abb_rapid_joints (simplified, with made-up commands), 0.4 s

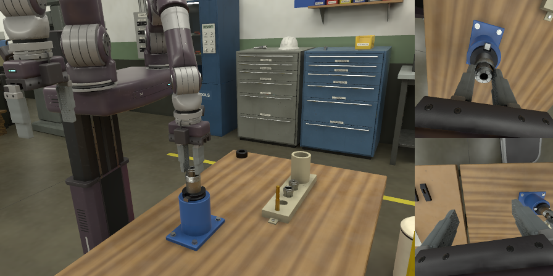R joints 67 2 17 126 0 35 -67, 166 -444 374, 0 1 -100, 0 100 1, 94. L joints -53 56 11 80 0 32 -42, 342 -190 194, 1 -1 -100, 100 -10 1, 32. Torso joints 943. Base. Camera 693 -882 538, -38 87 -32, 92 39 -5
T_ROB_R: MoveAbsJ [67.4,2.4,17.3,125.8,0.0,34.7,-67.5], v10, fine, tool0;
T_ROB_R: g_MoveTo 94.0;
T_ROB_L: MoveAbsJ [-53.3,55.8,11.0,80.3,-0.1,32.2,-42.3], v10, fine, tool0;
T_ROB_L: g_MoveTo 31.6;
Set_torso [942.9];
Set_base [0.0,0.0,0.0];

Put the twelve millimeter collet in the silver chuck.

T_ROB_R: MoveAbsJ [67.4,2.5,17.3,125.8,0.0,34.7,-67.5], v10, fine, tool0;
T_ROB_L: MoveAbsJ [-53.3,57.0,11.2,79.5,-0.1,31.5,-42.3], v20, fine, tool0;
T_ROB_L: g_MoveTo 0.2;
